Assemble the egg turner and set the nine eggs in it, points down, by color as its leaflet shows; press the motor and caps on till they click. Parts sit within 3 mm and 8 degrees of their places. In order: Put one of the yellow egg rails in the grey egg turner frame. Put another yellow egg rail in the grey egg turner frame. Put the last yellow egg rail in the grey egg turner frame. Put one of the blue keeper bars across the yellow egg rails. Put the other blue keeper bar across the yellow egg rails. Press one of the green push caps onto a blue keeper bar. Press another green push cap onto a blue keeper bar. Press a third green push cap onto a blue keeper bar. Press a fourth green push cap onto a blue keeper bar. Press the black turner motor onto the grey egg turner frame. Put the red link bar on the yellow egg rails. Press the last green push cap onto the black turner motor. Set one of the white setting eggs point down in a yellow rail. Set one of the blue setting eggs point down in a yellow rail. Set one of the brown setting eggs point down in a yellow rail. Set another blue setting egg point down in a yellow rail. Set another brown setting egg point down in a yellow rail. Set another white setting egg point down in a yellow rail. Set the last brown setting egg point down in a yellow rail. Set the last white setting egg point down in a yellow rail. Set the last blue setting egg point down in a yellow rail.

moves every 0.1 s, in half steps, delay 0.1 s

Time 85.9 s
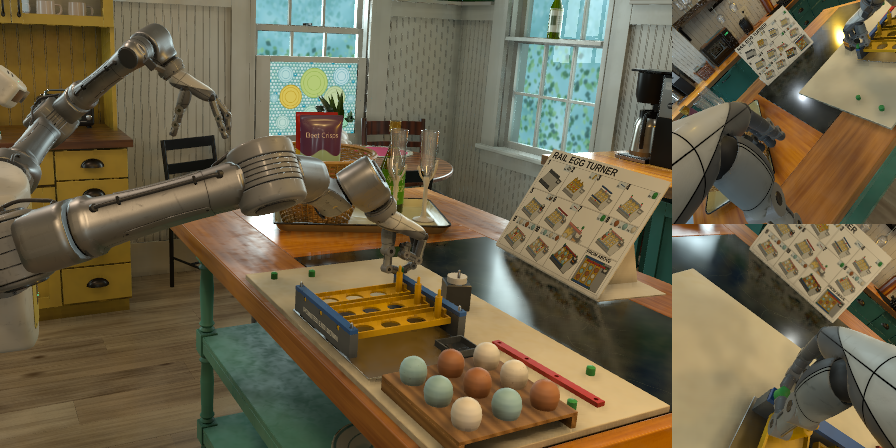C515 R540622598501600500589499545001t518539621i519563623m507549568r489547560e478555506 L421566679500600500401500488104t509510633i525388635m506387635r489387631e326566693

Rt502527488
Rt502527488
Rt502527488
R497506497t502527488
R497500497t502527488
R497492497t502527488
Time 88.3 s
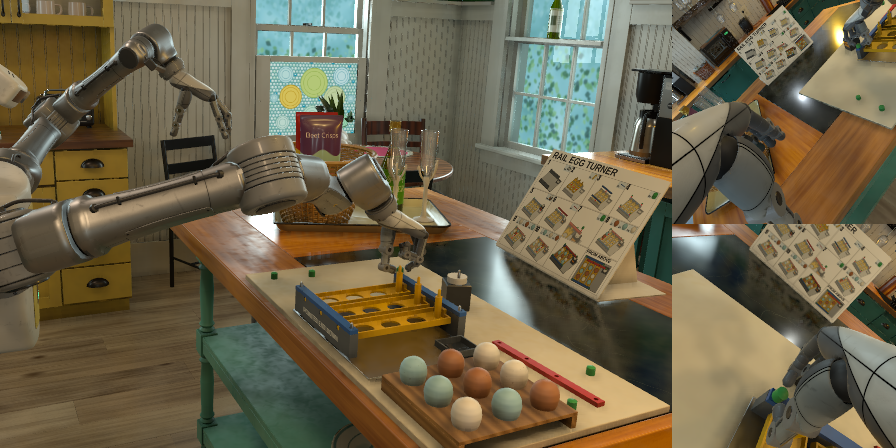C515 R540621598500600500589500545013t516531622i518572623m507548572r489545565e478554506 L422566679500600500401500488104t509510633i525388635m506387635r489387631e326566693

Rm499500506
Rm500499505r500500503
Rm500500502
Rm500500501r500500501
R497494497
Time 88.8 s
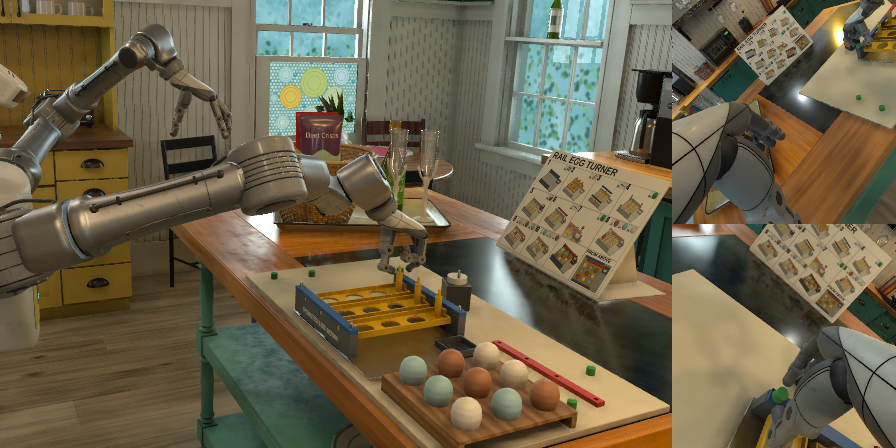C515 R540621598500600500589500545014t516530622i518572624m507547579r489543571e478554506 L422566679500600500401500488104t509510633i525388635m506387635r489387631e326566693

R497480497e496488508
R492464499
R468454508
R442458517
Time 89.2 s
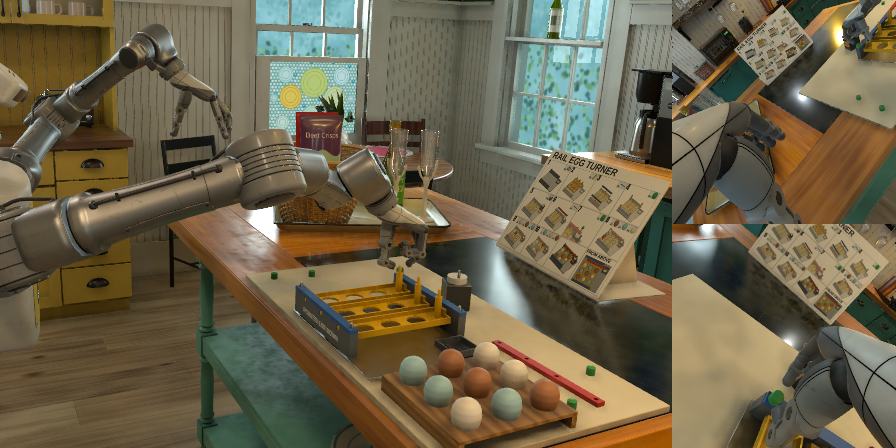C515 R540617598500600500589500545014t516530622i518572624m507547580r489543571e477551506 L422566679500600500401500488104t509510633i525388635m506387635r489387631e326566693

R415480526
R399506531e490482516
R394522535e491488523
R393524536e491492530
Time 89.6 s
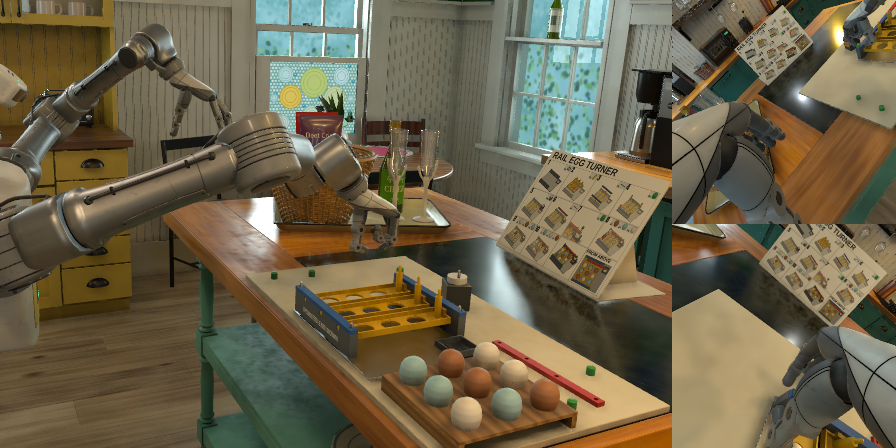C515 R523613604501600500589499545014t516530622i518572624m507547580r489543571e475545507 L422566679500600500401500488104t509510633i525388635m506387635r489387631e326566693

R393524534e492494535
R393522534e489494540
R393520534e488496546
R393522534e487498550
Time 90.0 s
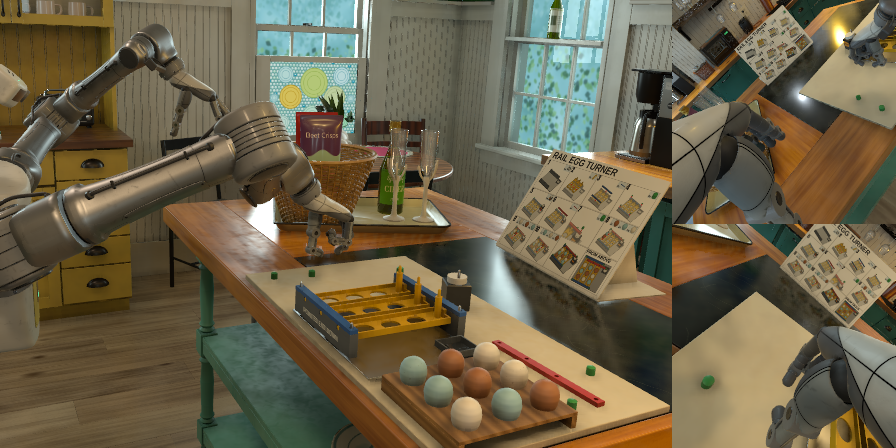C515 R500618612501600500589499545014t516530622i518572624m507547580r489543571e473543513 L422566679500600500401500488104t509510633i525388635m506387635r489387631e326566693

R402520532
R412518528
R434512521
R458506512
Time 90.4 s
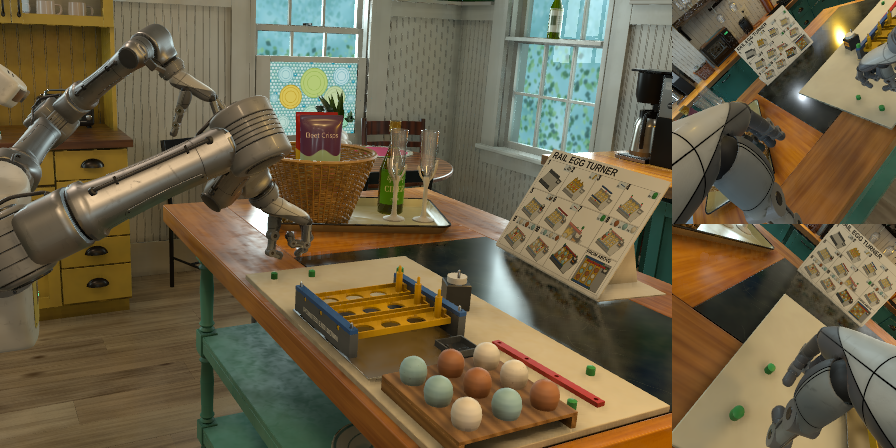C515 R479623620501600500589499545014t516530622i518572624m507547580r489543571e470543524 L422566679500600500401500488104t509510633i525388635m506387635r489387631e326566693

R477502503
hold
hold
hold
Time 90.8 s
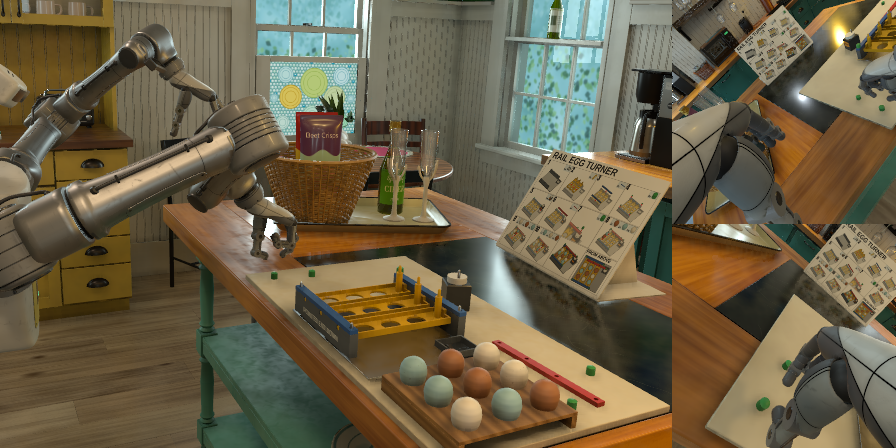C515 R473624622500600500589500545014t516530622i518572624m507547580r489543571e469543527 L422566679500600500401500488104t509510633i525388635m506387635r489387631e326566693

R500514500
R500528503
R500540503501498502500e506524513
R500542500
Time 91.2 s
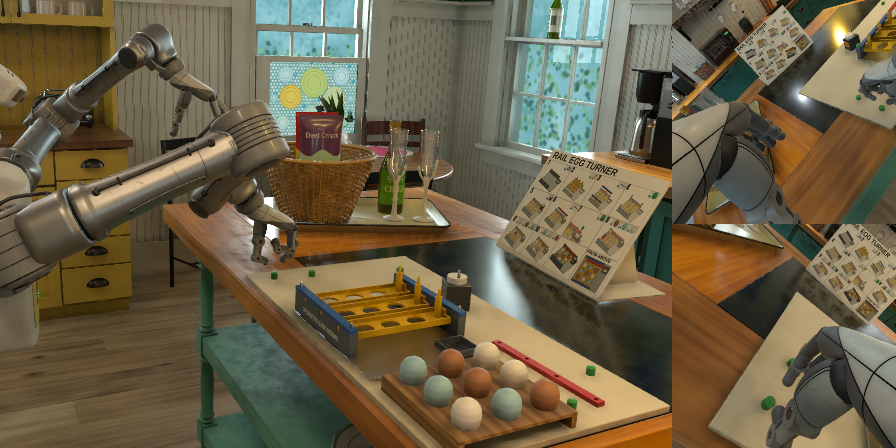C515 R473628623500600500589500545014t516530622i518572624m507547580r489543571e469545528 L422566679500600500401500488104t509510633i525388635m506387635r489387631e326566693

R500534497
R500524497
hold
R497502497
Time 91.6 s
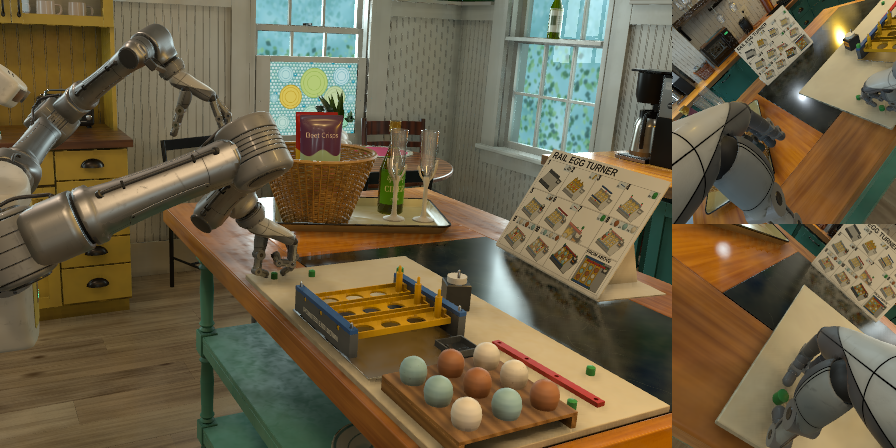C515 R473635623499600500589500546014t516530622i518572624m507547580r489543571e471549530 L422566679500600500401500488104t509510633i525388635m506387635r489387631e326566693

hold
Rt500504500i500496500
Rt501505500i500494500
Rt501506500
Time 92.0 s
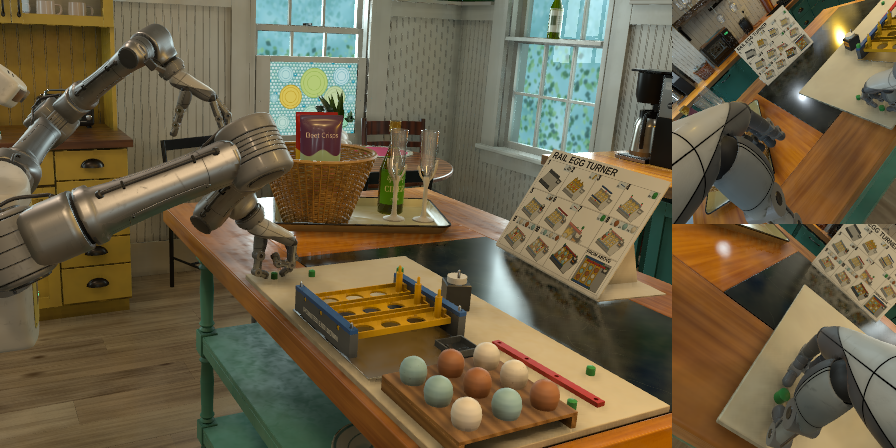C515 R473635623500600500589500546011t516531623i518571624m507547580r489543571e471550530 L422566679500600500401500488104t509510633i525388635m506387635r489387631e326566693

Rt501506500i501494500
Rt501505500i501494500
Rt501506500i501494500
Rt501506498i501494497
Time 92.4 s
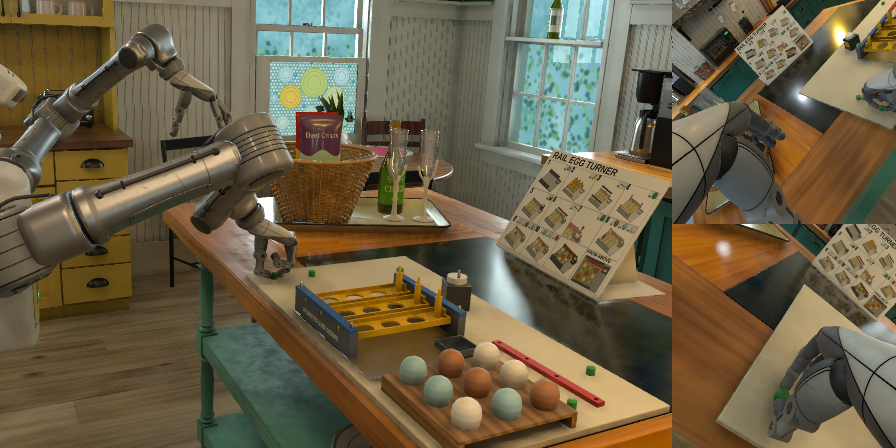C515 R473635623500600500589500546003t517537623i519565625m507547580r489543571e471550530 L422566679500600500401500488104t509510633i525388635m506387635r489387631e326566693

Rt502517492i503484490m500500498r500500498
Rt503526486i505475482m500500496r500500497
Rt503528486i505473482r500500497
R500490497t503528487m500500497r500500497
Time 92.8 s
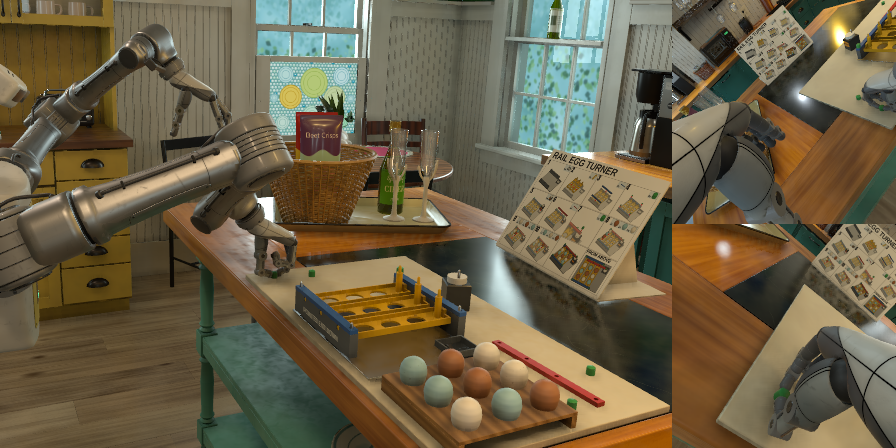C515 R473635623500600500589500546000t518539621i519563623m507547577r489543569e471550530 L422566679500600500401500488104t509510633i525388635m506387635r489387631e326566693

R500474497t503528487i505475484m500500497r500500497
R503456485t503528487m500500497r500500497
R511446463t503527487m500500497r500501497
R520446437t503528486m500500497r500501497e503462438
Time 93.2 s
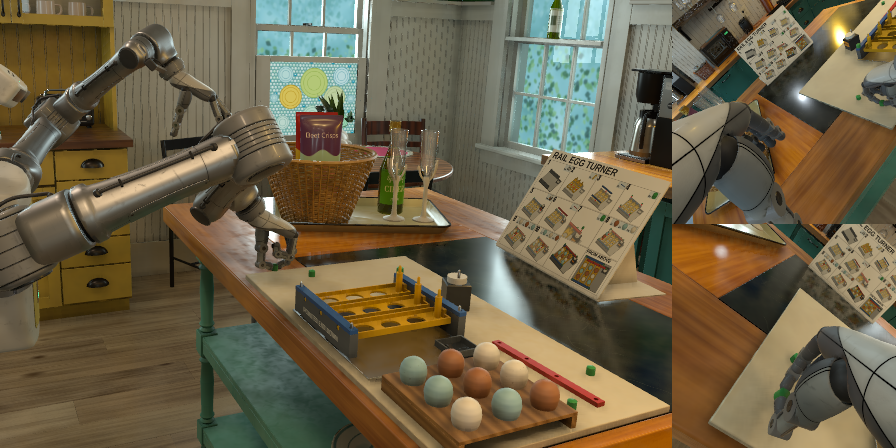C515 R474629621500600500589500546000t518539622i519563623m507547573r489544565e470547527 L422566679500600500401500488104t509510633i525388635m506387635r489387631e326566693

R528458412t503528486m500500497r500501497e508468416
R534466400t503528486m500500497e510478401
R536470395t503528487m500501498r500501498e507484396
R536470395t503528487m500501498e502486395
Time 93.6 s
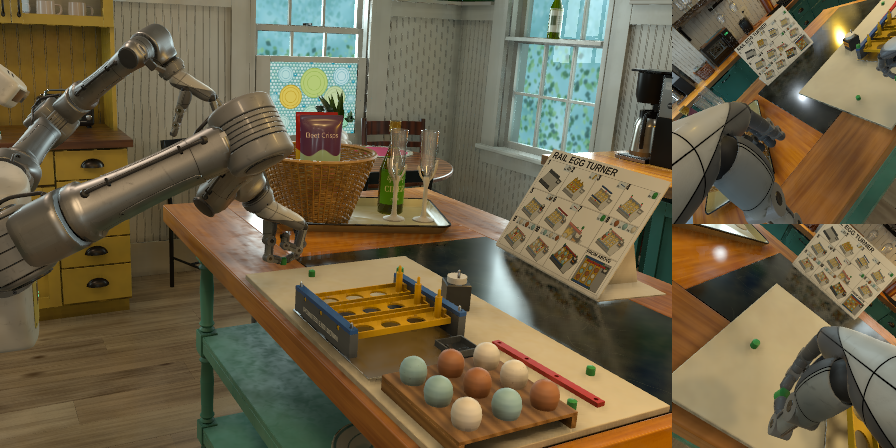C515 R480620602500600501589500546000t518539621i519563623m507547569r489545562e472540509 L422566679500600500401500488104t509510633i525388635m506387635r489387631e326566693

R536468395497502500500t503528486r500501499e495488393
R534470400t503528486r500501499e490492400
R530474408t503528486e485496406
R524486428t503528486e490504431
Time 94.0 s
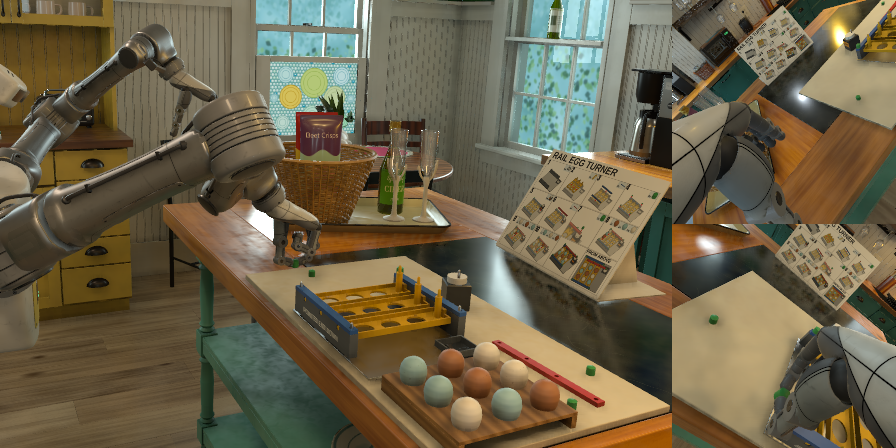C515 R488614581500600500589500545000t518539621i519563623m507548568r489546560e471537485 L422566679500600499401500488104t509510633i525388635m506387635r489387631e326566693

R513508459t503528486e499510464
R506518482t503528486e504510492
Rt503528486
Rt503528487
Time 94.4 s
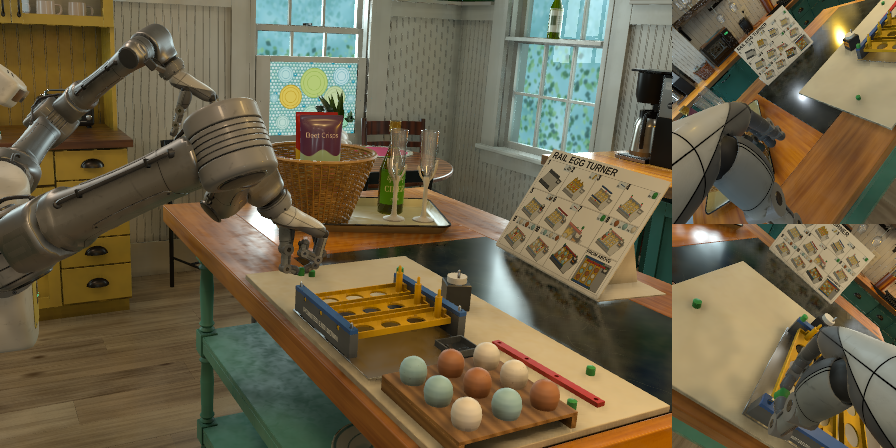C515 R490615573500600500589500545000t518539621i519563623m507548568r489546560e469538475 L422566679500600500401500488104t509510633i525388635m506387635r489387631e326566693

Rt503528487
Rt503528486
R499506498t503528486
R503518500t503528486
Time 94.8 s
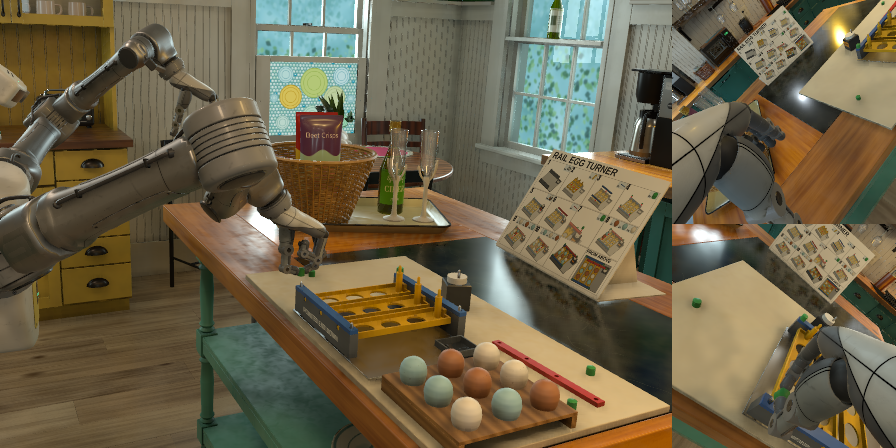C515 R490615573500600500589500545000t518539621i519563623m507548568r489546560e469538475 L422566679500600500401500488104t509510633i525388635m506387635r489387631e326566693

R503522500t503528486
R502520499t503528486
R497512497t503528486
Rt503528487
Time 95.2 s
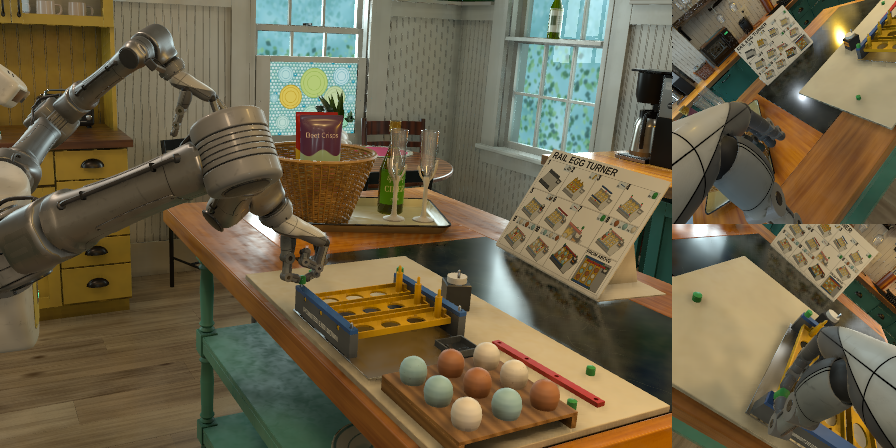C515 R491620574500600500589500545000t518539621i519563623m507548568r489546560e471541476 L422566679500600500401500488104t509510633i525388635m506387635r489387631e326566693

Rt503528487
Rt503528487
Rt503528486
Rt503528486
Rt503528486
R499500498t503528486
Rt503528486
Rt503528486
R499498498t503528486
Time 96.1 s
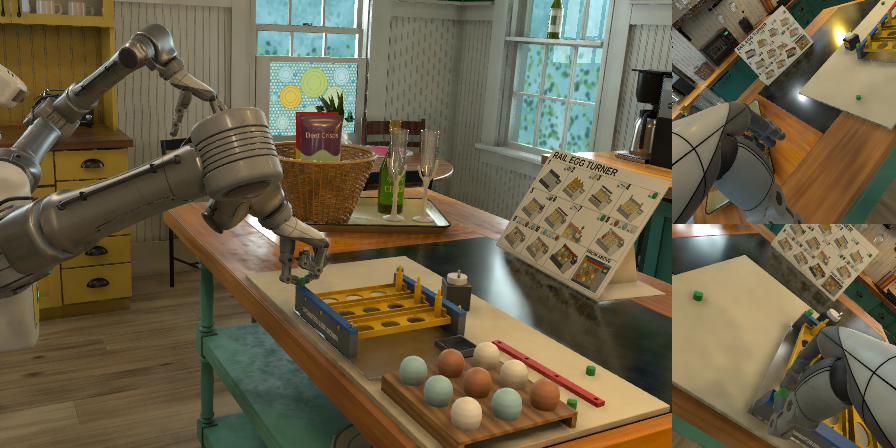C515 R491620574500600500589500545000t518539621i519563623m507548568r489546560e471541476 L422566679500600500401500488104t509510633i525388635m506387635r489387631e326566693

Rt503528486
R499500498t503528486
R499506498t503528486
R499512498t503528486
R499516498t503528487i505475485
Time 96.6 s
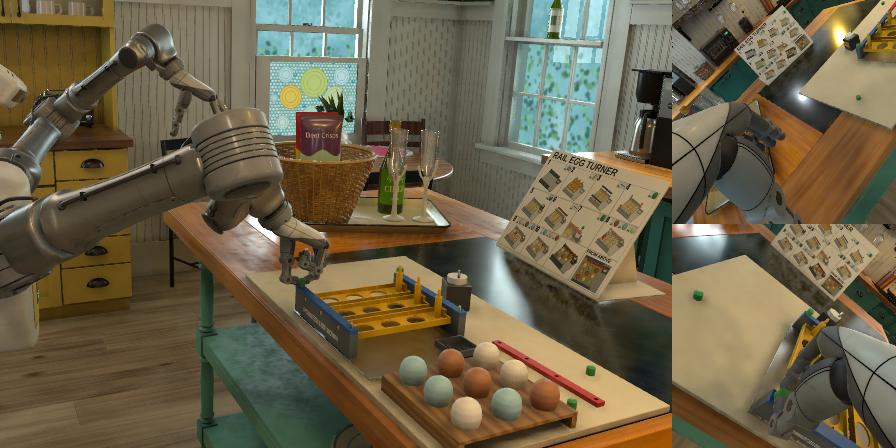C515 R491621574500600500589500545000t518539621i519563623m507548568r489546560e471542476 L422566679500600500401500488104t509510633i525388635m506387635r489387631e326566693

R499520498t503527487
R499518498t503527488
Rt503527488i505474484
Rt503527488
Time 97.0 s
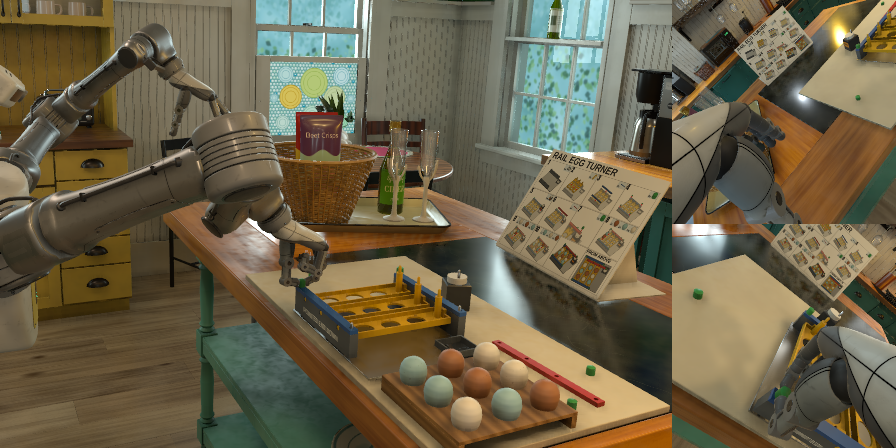C515 R491622573501600500589499545000t518539620i519563623m507548568r489546560e472543476 L421566679500600500401500488104t509510633i525388635m506387635r489387631e326566693

Rt503527488
Rt503527488
R499508498t503527488
R499500498t503527488
R499494498t503527488
R497488500t503527487
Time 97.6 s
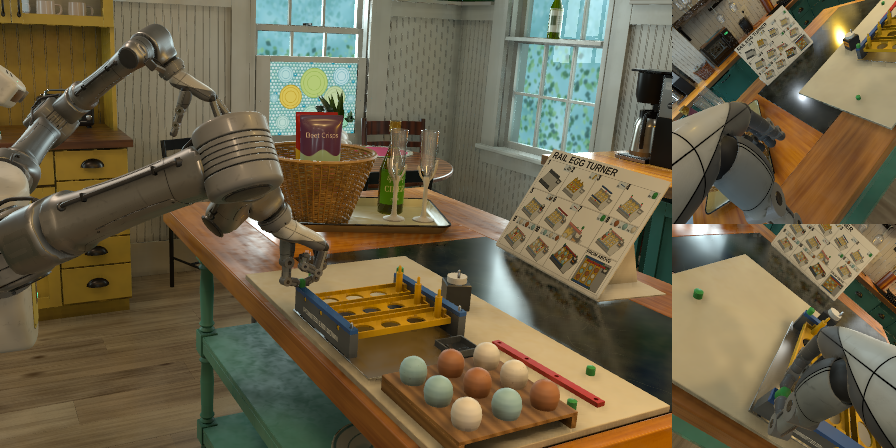C515 R491621573500600500589500545000t518539621i519563623m507548568r489546560e472543476 L422566679500600500401500488104t509510633i525388635m506387635r489387631e326566694

R497488500t503527487i505474483
Rt503527487
Rt503528486
Rt503528486
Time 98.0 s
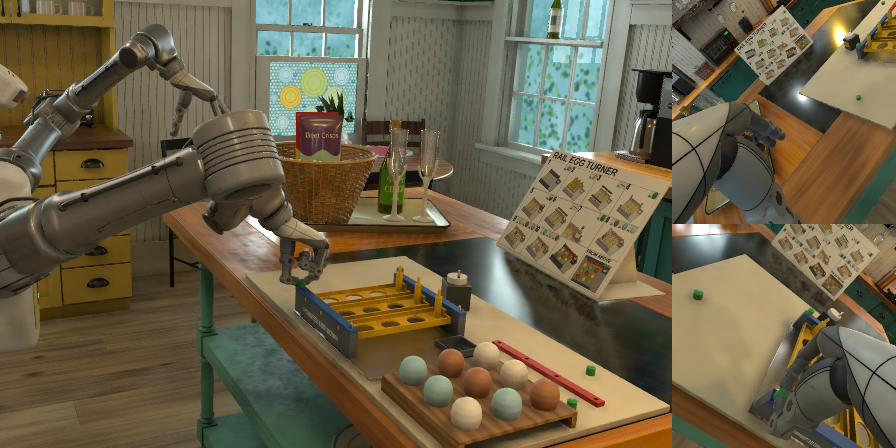C515 R491621574500600500589500545000t518539622i519563623m507548568r489546560e471542476 L422566679500600500401500488104t509510633i525388635m506387635r489387631e326566693

Rt503528486
R499494498t503528486
R499498498t502521490i504480488
Rt501507498i501492497
Rt500499500i501500500
Ri501500500
Rt500500499i500501499
Rt500500499
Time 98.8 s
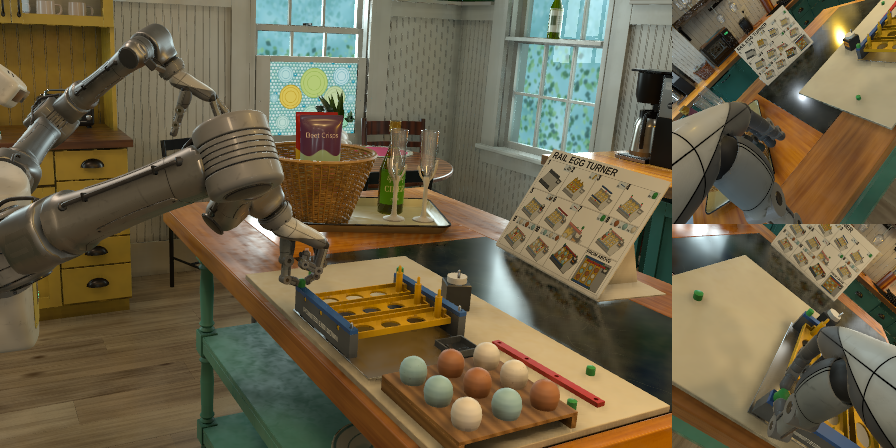C515 R491621574500600500589500545004t517537622i519565624m507548568r489546560e472542476 L422566679500600500401500488104t509510633i525388635m506387635r489387631e326566693

Rt500498499i500502499
Rt499493500i499506500m500499504r500499503
Rt499493500i499507500m500498507r500499506
Ri499504501m500498508r500499507
Rm500500507r500499506
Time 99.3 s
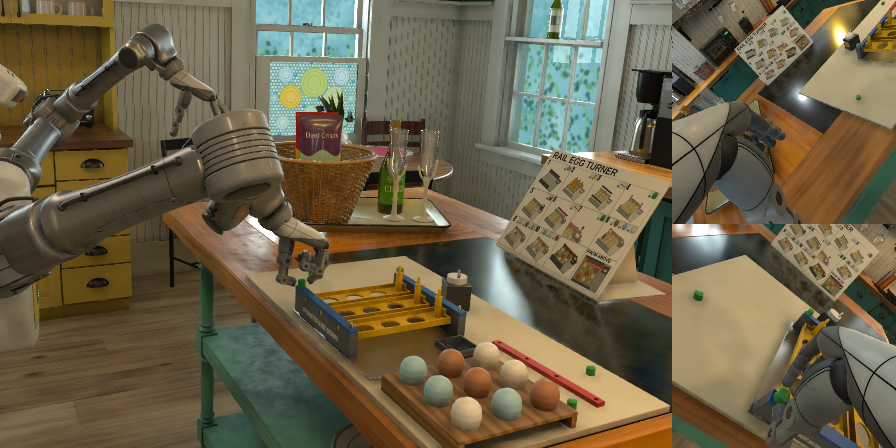C515 R491621574500600500589500545013t516530622i518572623m507546573r489545564e472542476 L422566679500600500401500488104t509510633i525388635m506387635r489387631e326566693

Rm500501505r500499505
Rt500500501r500499504
Rm500500502
hold
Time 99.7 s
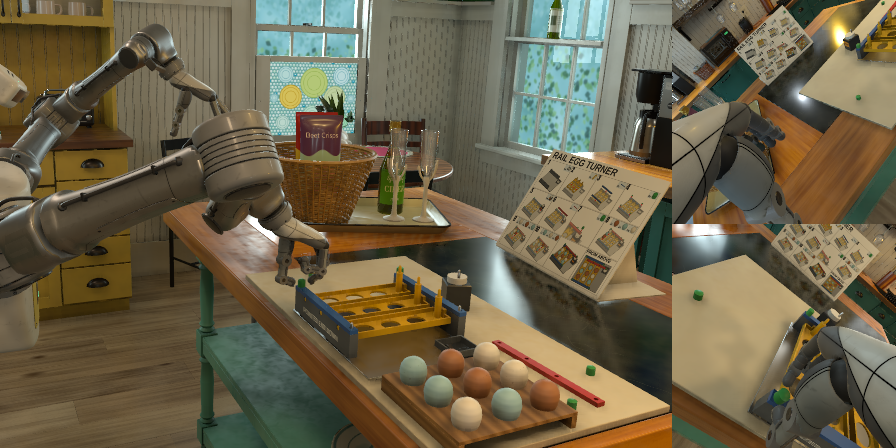C515 R491621574500600500589500545014t516529622i518572624m507547579r489544571e472542476 L422566679500600500401500488104t509510633i525388635m506387635r489387631e326566693

R499496498m500500501
R499482498e494486502
R498466504
R499456524
R502458553
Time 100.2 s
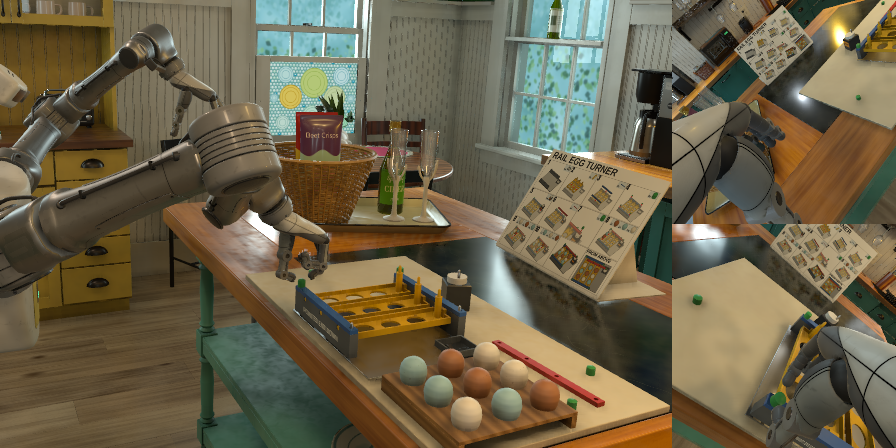C515 R491617574500600500589500545014t516529623i518572624m507547580r489544571e470539476 L422566679500600500401500488104t509510633i525388635m506387635r489387631e326566693

R504484580
R503512598e513506604
R504526606e512516612
R504526606e508522610
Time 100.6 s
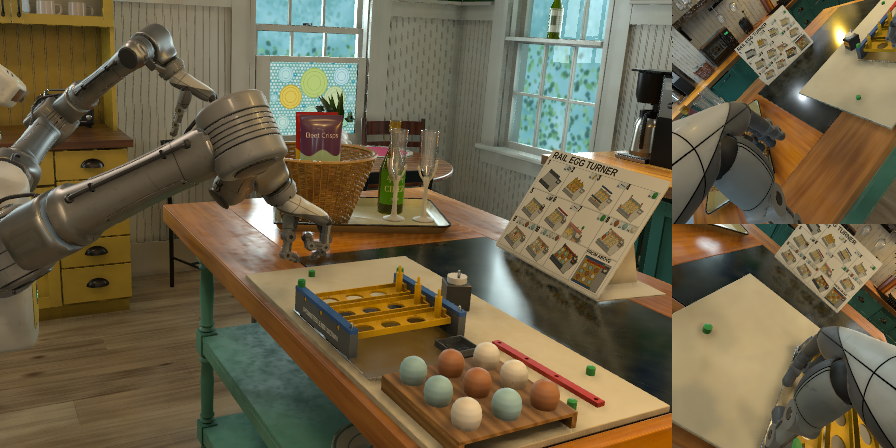C515 R491614590500600499589501545014t516529623i518572624m507547580r489544571e471537492 L422566679500600500401500488104t509510633i525388635m506387635r489387631e326566693

R504526603e502528607
R503526601e497532603
R502526594e493536596
R503522583e491534583
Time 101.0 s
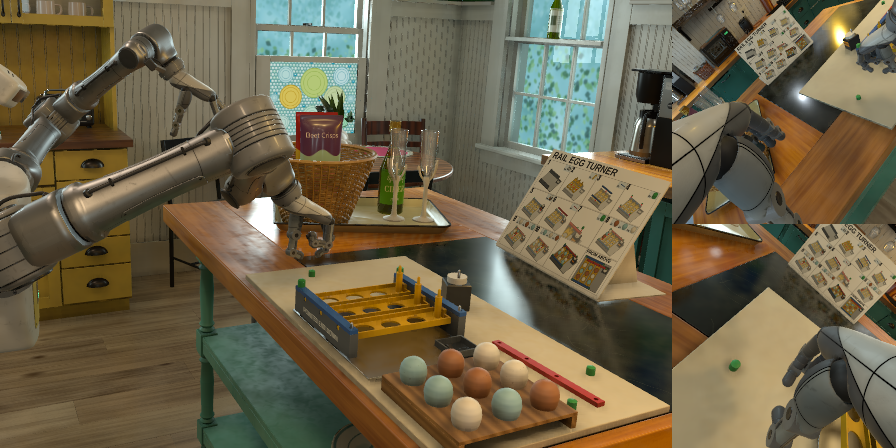C515 R493620613499600499589501545014t516529623i518572624m507547580r489544571e472542515 L422566679500600500401500488104t509510633i525388635m506387635r489387631e326566693

R504516561e491528562
R501510538
R500504516
hold
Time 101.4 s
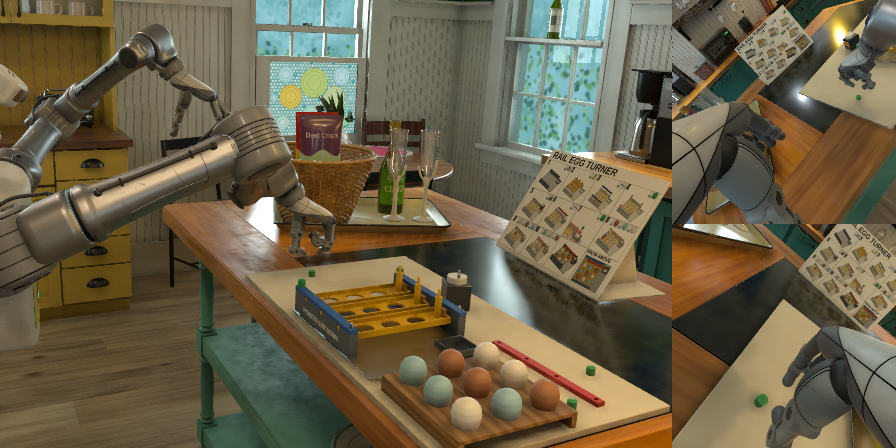C515 R494624628499600499589501545014t516529623i518572624m507547580r489544571e470547529 L422566679500600500401500488104t509510633i525388635m506387635r489387631e326566693

hold
R499498498
R499500498
R500512500
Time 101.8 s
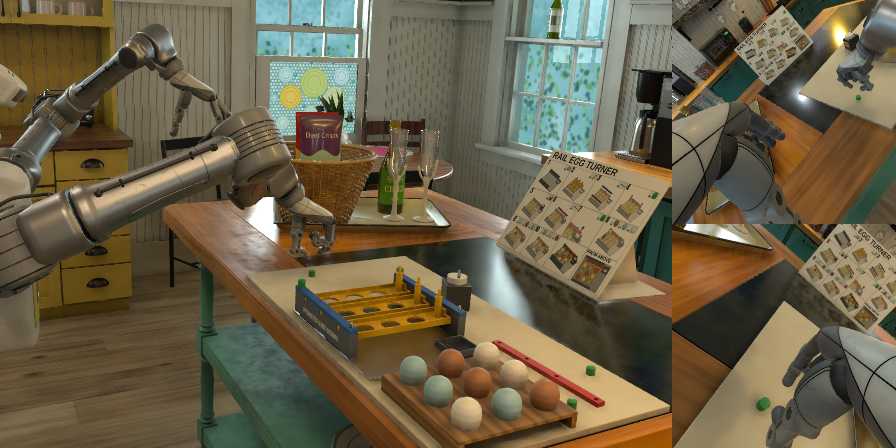C515 R494624629500600499589500545014t516529623i518572624m507547580r489544571e470547530 L422566679500600500401500488104t509510633i525388635m506387635r489387631e326566693

R501526502502498499500
R501538502
R502542499
R500534497
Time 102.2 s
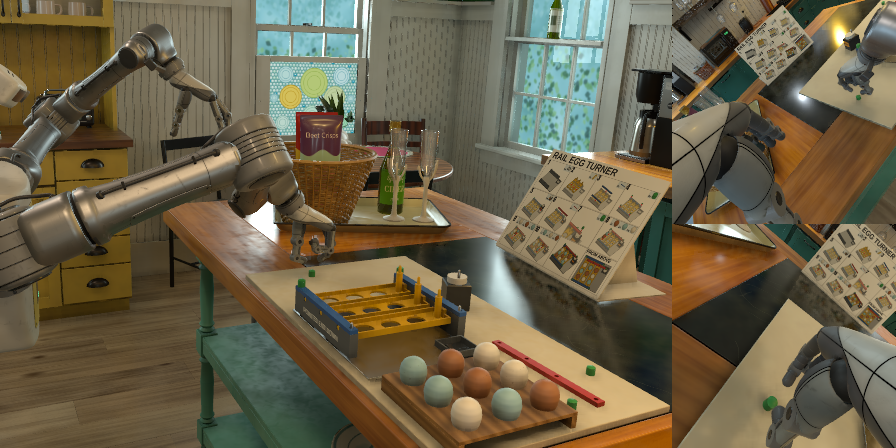C515 R494629629500600500589500546014t516529623i518572624m507547580r489544571e471551531 L422566679500600500401500488104t509510633i525388635m506387635r489387631e326566693

R497524497
hold
hold
hold
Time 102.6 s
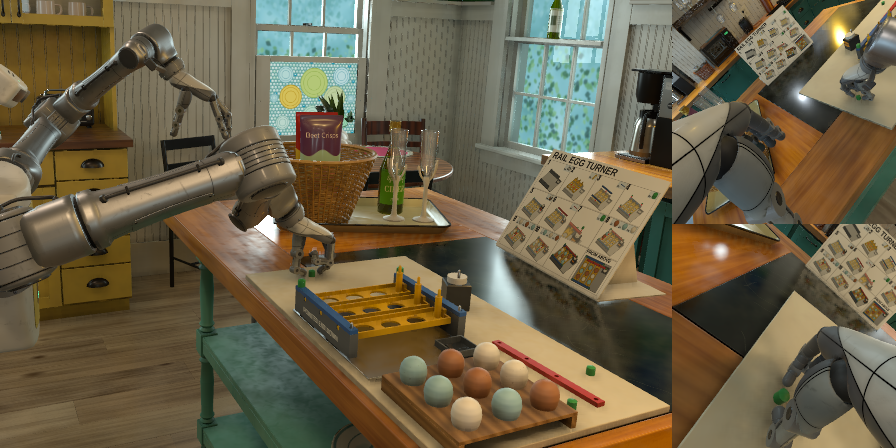C515 R494635629500600500589500546014t516529623i518572624m507547580r489544571e472555532 L422566679500600500401500488104t509510633i525388635m506387635r489387631e326566693

Rt501504500i500496500
Rt501506500i500494500
hold
Rt501506500i501494500
Rt501506500i501494500
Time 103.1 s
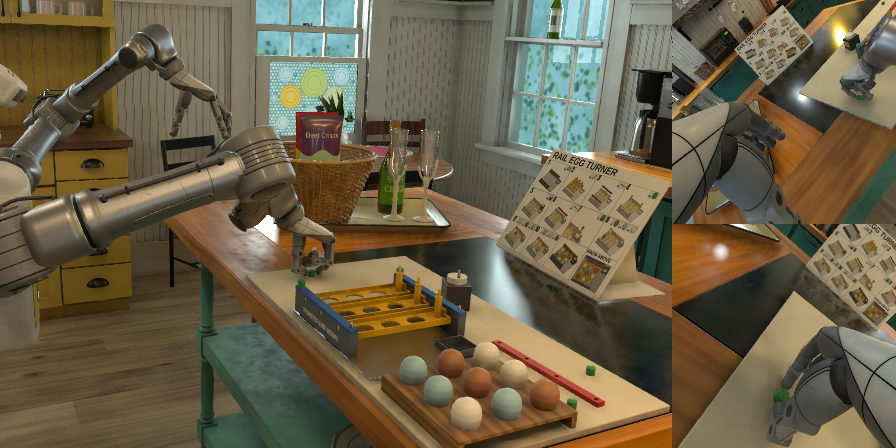C515 R494635629500600500589500546007t517534623i518567624m507547580r489544571e472555532 L422566679500600500401500488104t509510633i525388635m506387635r489387631e326566693

Rt501506500i501494500
Rt501506498i501494497m500500499
Rt502517492i503483489m500500497r500500497
R500500497t503526486i505474482m500500496
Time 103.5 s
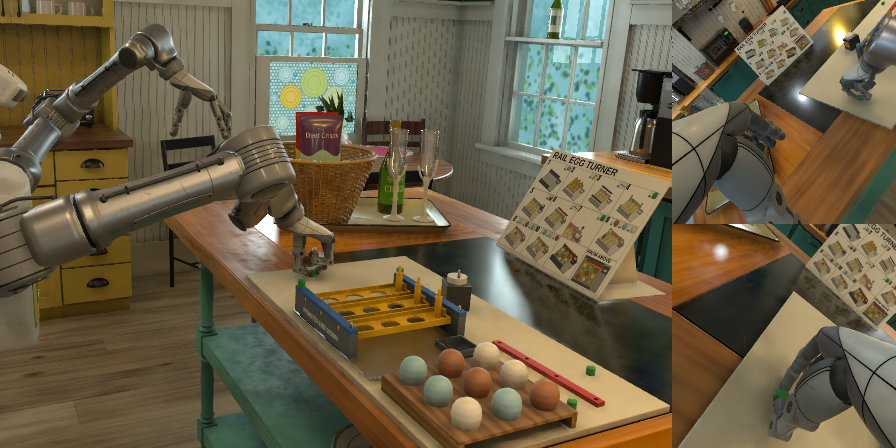C515 R494635629500600500589500546002t517538623i519564625m507547580r489544571e472555531 L422566679500600500401500488104t509510633i525388635m506387635r489387631e326566693

Rt503528486i506473482r500500497
R499490498t503529486m500500497r500500497e495494504
R499472498t503528486m500500497r500500497e494486502
R497448497t503528486i505475484m500500497r500500497e492472496
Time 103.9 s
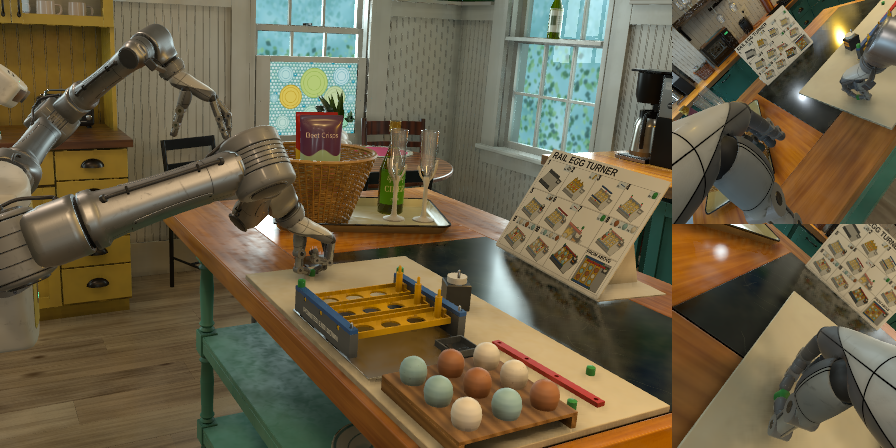C515 R494635630500600500589500546000t518538622i519562623m507547576r489544567e472554532 L422566679500600500401500488104t509510633i525388635m506387635r489387631e326566693

R499426493t503528486m500500497r500501497e488460492
R504422473t503528486m500500497r500501497e493456472
R512434439t503528486m500500497r500501497e503460441
R517456411t503528486m500500497r500501497e512470417
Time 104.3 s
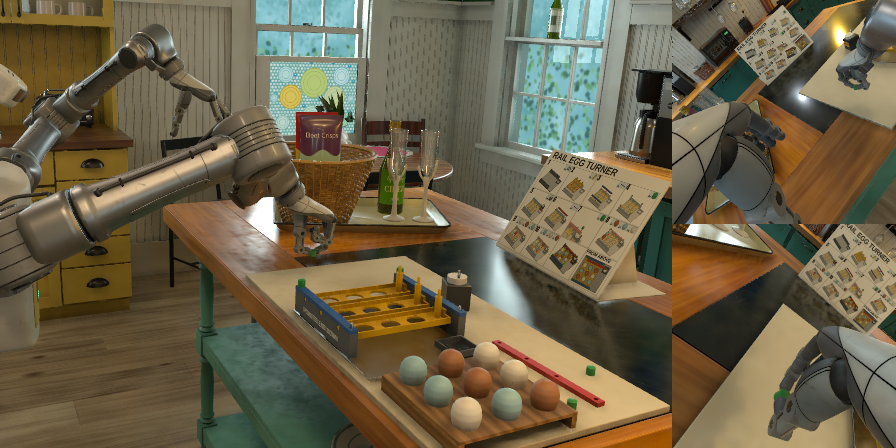C515 R494621628501600500589499546000t518538622i519563623m507547572r489545563e470546528 L422566679500600500401500488104t509510633i525388635m506387635r489387631e326566693

R520478395t503528486m500501498e516482406
R521490390t503528486m500501498r500501499e514488400
R522496388t503528486m500501499e510494401
R522496388t503528486m500501499e504498401
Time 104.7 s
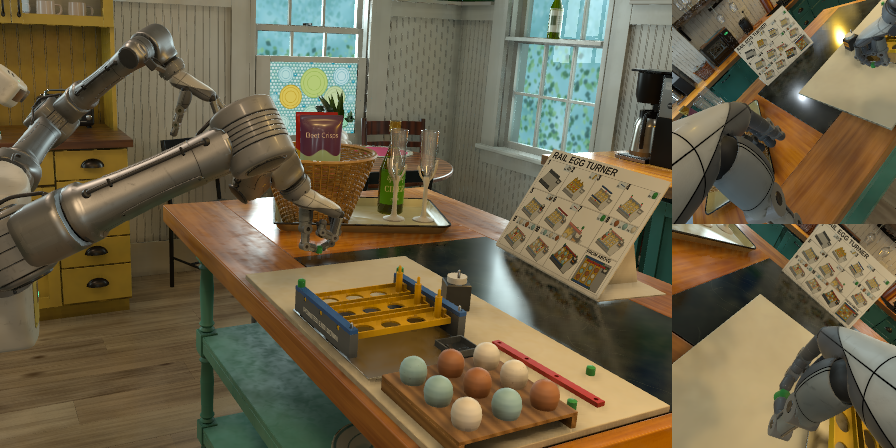C515 R498615607501600501589499546000t518538622i519563623m507548569r489546560e472540507 L422566679500600500401500488104t509510633i525388635m506387635r489387631e326566693

R521496390t503528486e500500399
R521494390t503528486e494502399
R522496388498502501500t503528486e488504401
R521496387t503528486e481506402
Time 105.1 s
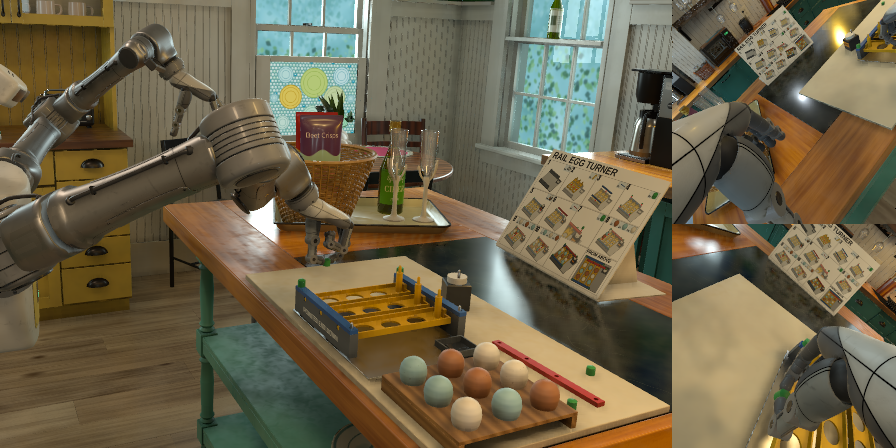C515 R503614584501600501589499546001t518538622i519563623m507549568r489546560e472540484 L422566679500600499401500488104t509510633i525388635m506387635r489387631e326566693

R521494390t503528486e477508403
R521494390t503528486e472510404
R521494390t503529486e467512406
R521494390t503529486e460514411
